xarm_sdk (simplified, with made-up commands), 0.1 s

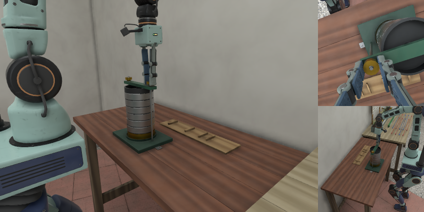R 399 40 270, 1 0 -100, 9 100 0, 28. Base. Camera -24 -561 373, 59 76 -27, 79 -62 -2
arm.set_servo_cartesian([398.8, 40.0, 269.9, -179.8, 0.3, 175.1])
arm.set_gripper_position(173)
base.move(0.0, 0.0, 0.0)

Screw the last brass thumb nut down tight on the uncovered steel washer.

arm.set_servo_cartesian([399.4, 40.5, 269.9, -179.9, 0.3, 174.1])
arm.set_gripper_position(0)
base.move(0.1, 0.2, 0.0)
